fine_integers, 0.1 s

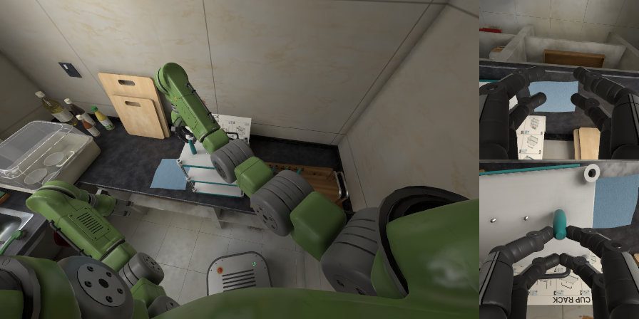R 605 117 395, 0 0 -100, 31 95 0, 10, tips 18 -12 146, 18 14 146, -18 6 144, -18 -6 143. L 398 434 247, 22 -6 -97, 26 96 0, 32, tips 18 24 146, 18 -24 147, -18 -24 146, -18 24 146. Base. Camera 107 -9 899, 57 -9 -82, -16 -99 0
60514,11729,39541,4903,31021,39,999,1837,-1202,14571,1842,1397,14637,-1842,550,14356,-1842,-569,14346,39842,43380,24707,3866,28892,-379,3197,1834,2364,14642,1842,-2433,14687,-1842,-2383,14627,-1842,2351,14620,0,0,0

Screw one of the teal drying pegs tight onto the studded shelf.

60024,10989,39428,11724,29127,45,0,1887,49,13987,1842,-543,13795,-1842,-619,13767,-1842,598,13757,39818,43387,24716,3866,28892,-382,3203,1834,2371,14640,1842,-2444,14682,-1842,-2393,14622,-1842,2299,14625,0,0,0
